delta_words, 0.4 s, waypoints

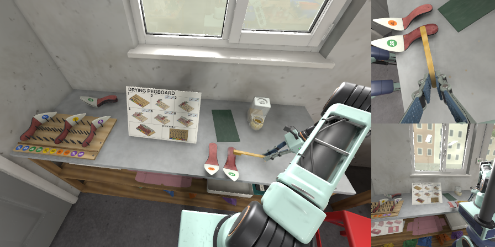R 431 713 397, -56 83 -2, 23 18 96, 13. Base. Head 6 49. Camera 762, 0 75 66, 100 0 0

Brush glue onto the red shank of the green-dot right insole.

R right 2 down 8 away 35 tipnear 3 close 3 B500500500 E499500
